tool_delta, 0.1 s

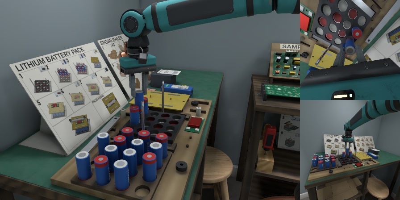R -41 280 757, 0 100 0, -90 0 -44, 31. Camera 1217, 0 38 92, 100 1 0

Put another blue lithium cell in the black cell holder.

R500500516500500500493
